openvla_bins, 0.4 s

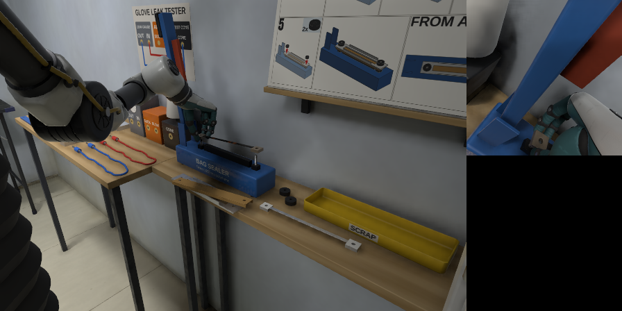R -92 -60 919, 10 91 40, 69 -35 63, 16, tips 15 30 125, 25 60 126, 6 61 125, -10 42 56, -22 42 51. Base. Camera 424, -3 -91 -41

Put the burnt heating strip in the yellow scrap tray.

128 114 121 129 128 127 3 128 121 132 128 130 129 128 130 130 128 128 128 128 128 128 128 128 128
